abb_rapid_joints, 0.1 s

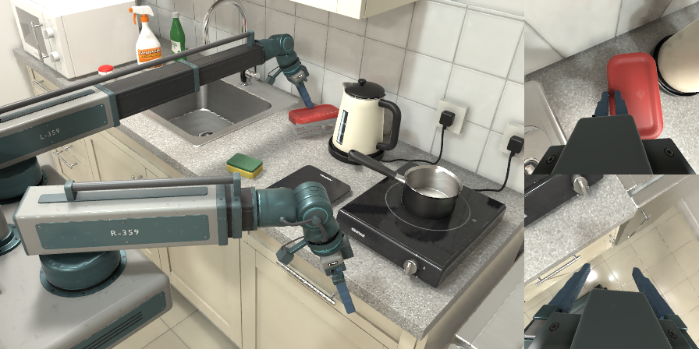R joints 38 4 5 0 -70 0, 436 -475 73, 27 -21 -94, -62 -79 0, 80. L joints 1 230 234 17 -70 -24, 999 119 82, 35 -26 -90, -37 -92 13, 11. Torso joints 718. Camera -142 -827 813, 57 59 -57, 72 -69 1
T_ROB_R: MoveAbsJ [38.4,4.3,4.8,0.0,-69.9,-0.3], vmax, fine, tool0;
T_ROB_R: g_MoveTo 80.0;
T_ROB_L: MoveAbsJ [0.8,230.1,233.5,16.8,-69.5,-24.3], vmax, fine, tool0;
T_ROB_L: g_MoveTo 10.6;
Set_torso [717.6];

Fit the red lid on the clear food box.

T_ROB_L: MoveAbsJ [0.0,228.1,231.6,13.9,-68.4,-23.7], vmax, fine, tool0;
T_ROB_L: g_MoveTo 1.0;
